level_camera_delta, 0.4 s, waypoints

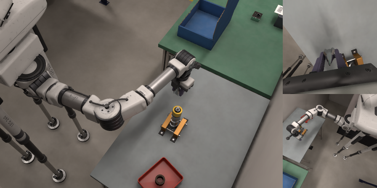R 165 1026 652, -1 100 0, 72 1 -69, 30. Base. Camera 1932, 0 85 53, 100 0 0

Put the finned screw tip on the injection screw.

R493418454501444500470 B500500500
